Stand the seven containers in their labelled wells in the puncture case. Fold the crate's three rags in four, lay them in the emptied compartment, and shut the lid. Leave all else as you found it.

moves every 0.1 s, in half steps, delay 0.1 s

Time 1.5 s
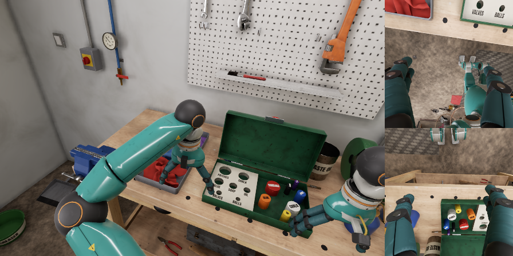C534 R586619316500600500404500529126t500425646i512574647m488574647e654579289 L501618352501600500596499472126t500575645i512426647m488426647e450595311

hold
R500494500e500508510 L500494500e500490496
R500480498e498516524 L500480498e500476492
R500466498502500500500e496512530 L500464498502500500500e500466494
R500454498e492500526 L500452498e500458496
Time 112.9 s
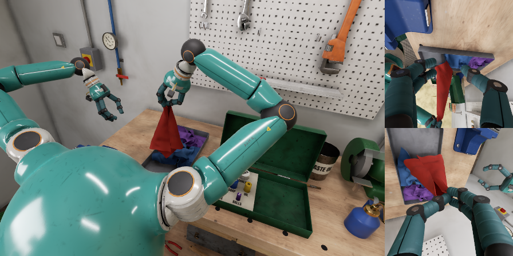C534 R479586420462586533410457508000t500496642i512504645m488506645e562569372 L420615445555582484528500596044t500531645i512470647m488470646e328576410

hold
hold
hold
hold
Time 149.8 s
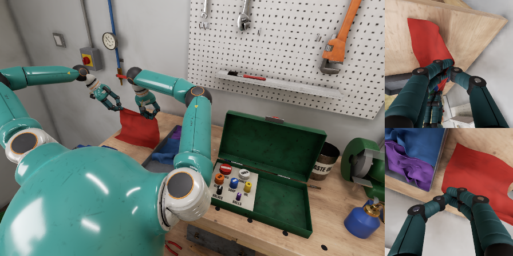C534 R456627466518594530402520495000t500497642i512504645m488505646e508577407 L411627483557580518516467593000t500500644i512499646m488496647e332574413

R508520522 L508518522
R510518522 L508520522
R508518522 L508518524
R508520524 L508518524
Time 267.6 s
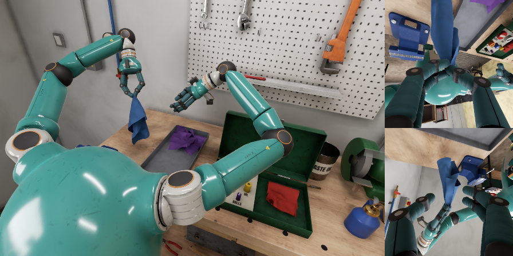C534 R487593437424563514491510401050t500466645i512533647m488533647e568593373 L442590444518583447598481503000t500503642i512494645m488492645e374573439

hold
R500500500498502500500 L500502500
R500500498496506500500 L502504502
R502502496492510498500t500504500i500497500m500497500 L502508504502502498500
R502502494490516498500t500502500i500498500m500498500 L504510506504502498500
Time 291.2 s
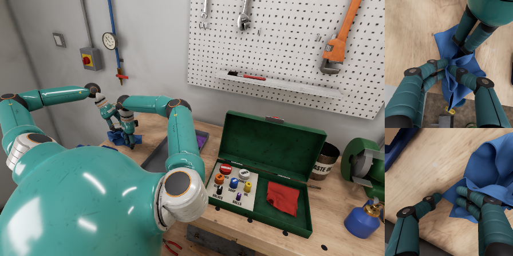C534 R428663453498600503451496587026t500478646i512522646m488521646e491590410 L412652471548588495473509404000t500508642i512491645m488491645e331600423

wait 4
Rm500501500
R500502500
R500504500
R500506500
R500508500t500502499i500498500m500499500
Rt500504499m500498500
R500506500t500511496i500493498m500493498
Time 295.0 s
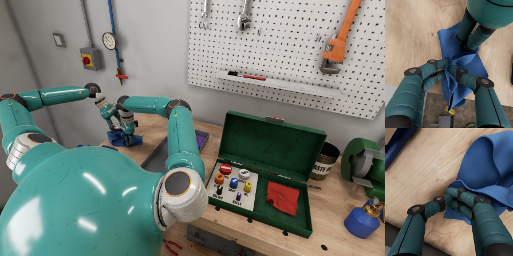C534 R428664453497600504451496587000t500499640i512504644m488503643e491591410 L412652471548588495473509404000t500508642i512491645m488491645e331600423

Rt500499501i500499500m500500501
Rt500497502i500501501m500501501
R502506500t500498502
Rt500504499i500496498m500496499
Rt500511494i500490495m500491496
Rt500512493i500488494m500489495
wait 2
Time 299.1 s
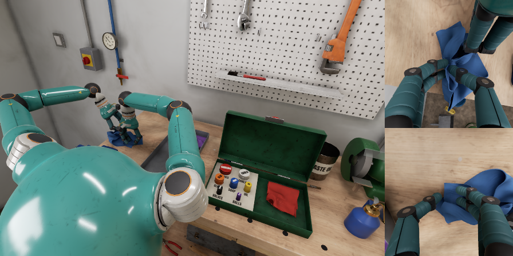C534 R429659454498600501406497534025t500478646i512520647m488521647e492592411 L412652471548588495473509404000t500508642i512491645m488491645e331600423

R500500500
hold
R500502500
R500506500
R500508500
R500508500
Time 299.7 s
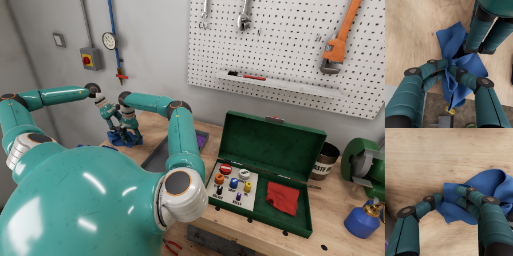C534 R429660454498600501406497534025t500478646i512520647m488521647e492592411 L412652471548588495473509404000t500508642i512491645m488491645e331600423

R500508500
R500508500
R500508500
R500508500
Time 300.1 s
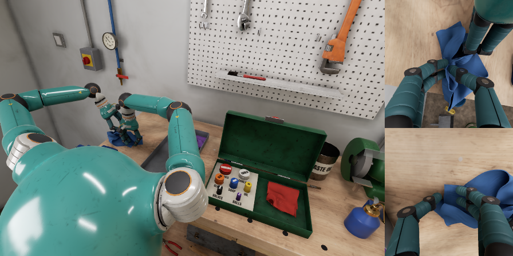C534 R429662454498600501406497534025t500478646i512520647m488521647e492593411 L412652471548588495473509404000t500508642i512491645m488491645e331600423

R500508500
R500508500
R502508500
R500500500i500501500
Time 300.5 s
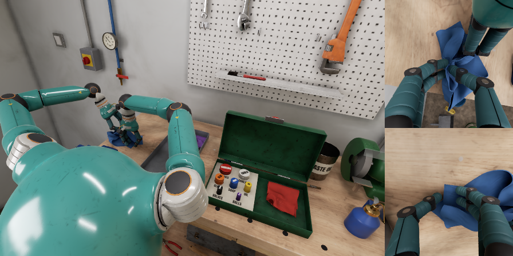C534 R429663455497600501406497534025t500478646i512520647m488521647e491594411 L412652471548588495473509404000t500508642i512491645m488491645e331600423

hold
R500500500
hold
hold
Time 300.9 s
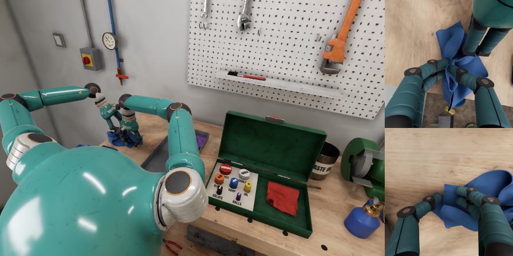C534 R429663454497600501406497534026t500478646i512521647m488521647e491594411 L412652471548588495473509404000t500508642i512491645m488491645e331600423

hold
R500502500m500499500
R500504500
R502506500
R502506500
Rt500503499i500498499m500498499
Rt500507498i500495499m500495499
R500508500t500511496i500491497m500491497
Rt500516494i500487496m500487496
Rt500516493i500486495m500486495
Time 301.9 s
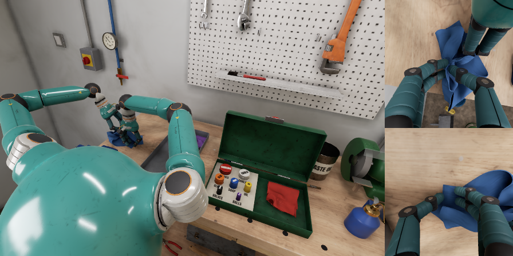C534 R429663455497600501406497534015t500484644i512516645m488517645e492595411 L412652471548588495473509404000t500508642i512492645m488491645e331600423

Rt500510497i500492498m500491498
R502504500t500502500i500498500m500497500
Rt500499502i500500501m500499501
R500506500t500497502i500501501m500500501
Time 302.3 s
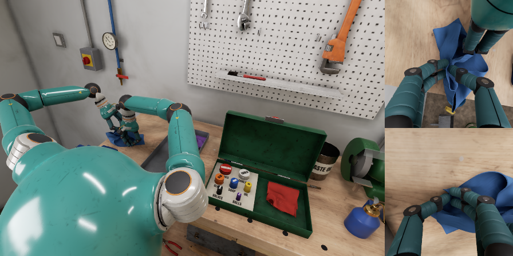C534 R429664455497600501406497534000t500493642i512509644m488510644e491595411 L412652471548588495473509404000t500508642i512492644m488491645e331600423

Rt500496503i500502502m500501502
Rt500496502i500503502m500502502
hold
R502508500t500497501m500503502
Rt500496502i500505502m500504502
Rt500494502i500506502m500505502
R500506500t500493502i500507502m500506502
Rt500494502i500505502m500505502
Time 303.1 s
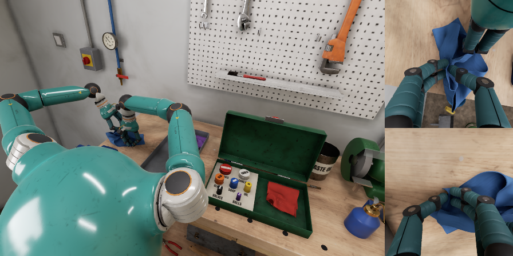C534 R429663455497600501406497534004t500489644i512510645m488511644e492595411 L412652471548588495473509404000t500508642i512492644m488491645e331600423

Rt500495502i500505503m500505503
Rt500498501i500503502m500503502
Rt500505498i500497499m500498499
Rt500514494i500491497m500491497
R502506498t500518492i500488495m500488495
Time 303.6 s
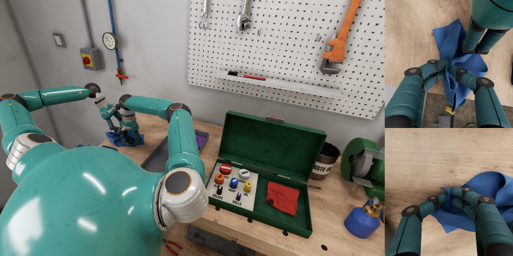C534 R429663455497600501406497534008t500487644i512512645m488512645e491595411 L412652471548588495473509404000t500508642i512492644m488491645e331600423

Rt500514493i500489496m500489496
R502506500m500489496
Rt500513493
hold
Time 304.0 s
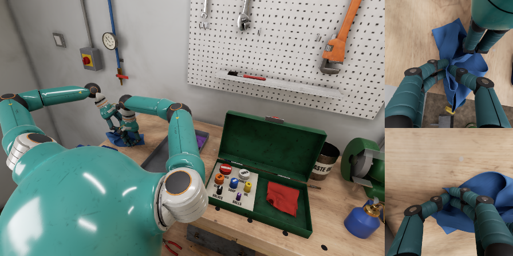C534 R429664454497600501406497534000t500493642i512508644m488509644e492595411 L412652471548588495473509404000t500508642i512492644m488491645e331600423

hold
Rt500514493
hold
R502508500i500489496
hold
Rm500488496
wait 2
R502504500500498500500i500489495
R504500500
R508492500502496500500
R510484498506494502500
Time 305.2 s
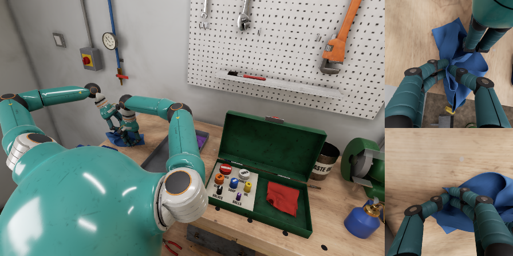C534 R429663454497600501406497533000t500493643i512508644m488509645e492595411 L412653471548588495473509404000t500508642i512492644m488491645e331600423

R512478498506494504500t500515492m500488495
R512476500506492504500
R512476500506492504500
R514476500506492502500
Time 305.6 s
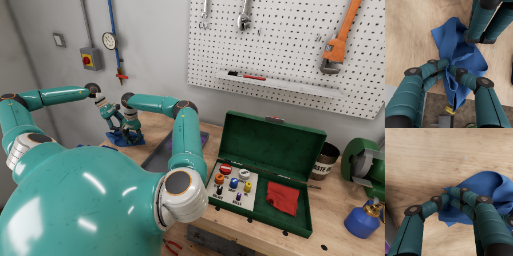C534 R432659454495600506404493528000t500493643i512508645m488508645e498591411 L412652471548588495473509404000t500508642i512492644m488491645e331600423

R516476500506492502500
R516478502506494504500
R516482504506494504500
R514484502506494502500
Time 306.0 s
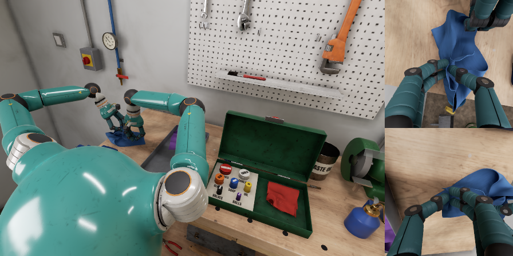C534 R435654455492599510403490522000t500493643i512508645m488509645e504588410 L412652471548588495473509404000t500508642i512492644m488491645e331600423

R512488502
R508492502502498500500
hold
hold
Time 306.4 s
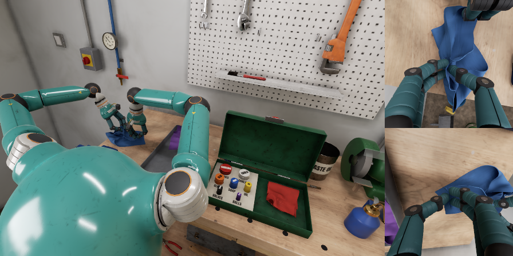C534 R437651455490599513402488519000t500493643i512508644m488509645e508587410 L412652471548588495473509404000t500508642i512492644m488491645e331600423

hold
hold
R502500498
R504500498
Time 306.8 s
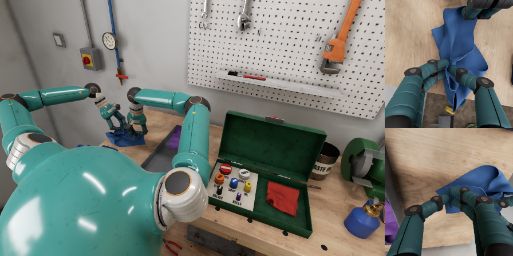C534 R437651455490599513402488518000t500493643i512508644m488509645e508587410 L412652471548588495473509404000t500508642i512492644m488491645e331600423

R508500498i500488495e506492498
R508502496
R506500496 Lm500513494
R508500496
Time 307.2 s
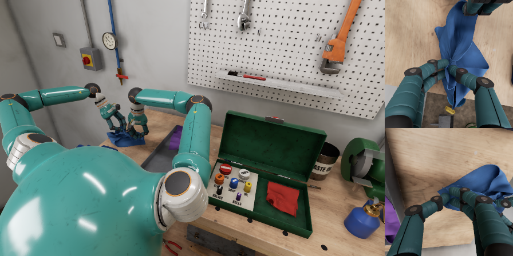C534 R439651454490599513402488518000t500493643i512508645m488509645e509585409 L412652471548588495474509404000t500508642i512492644m488491645e331600423

R508500496
R506500496
R506500496
R508500496
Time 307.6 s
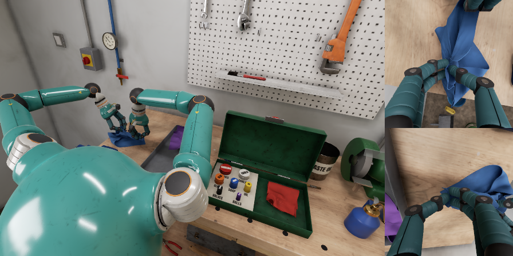C534 R441651454490599513402488519000t500493643i512508645m488509645e511585409 L412652471548588495473509404000t500508642i512492644m488491645e331600423

R508500496
R508500496
R508500496
R508500496
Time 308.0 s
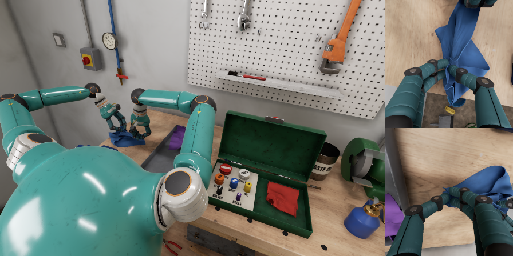C534 R442651453490599513402488518000t500493643i512508645m488509645e513585409 L412652471548588495473509404000t500508642i512492644m488491645e331600423

R508500496
R498500502m500487494 L500500500
hold
hold
